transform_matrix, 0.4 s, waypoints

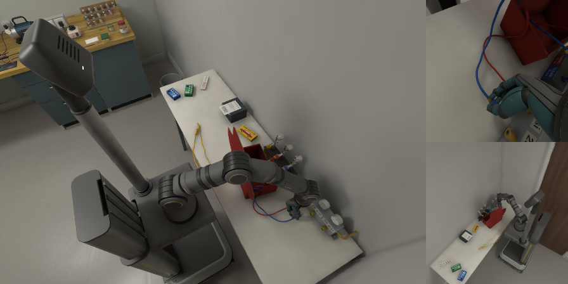R 488 -242 52, -1 -59 -81, -3 81 -59, 7, tips 13 29 104, 20 48 105, 4 49 105. Base. Camera 86 -365 1042, 22 54 -82, 89 -45 -6
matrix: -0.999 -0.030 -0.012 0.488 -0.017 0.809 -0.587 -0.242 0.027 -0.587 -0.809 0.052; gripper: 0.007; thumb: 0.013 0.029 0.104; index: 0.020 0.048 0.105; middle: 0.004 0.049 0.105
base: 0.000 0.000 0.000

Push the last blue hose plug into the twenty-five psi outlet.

matrix: -1.000 -0.030 -0.004 0.502 -0.022 0.811 -0.584 -0.242 0.021 -0.584 -0.812 0.043; gripper: 0.000; thumb: 0.013 0.044 0.098; index: 0.019 0.039 0.102; middle: 0.005 0.040 0.101
base: 0.000 0.001 0.000
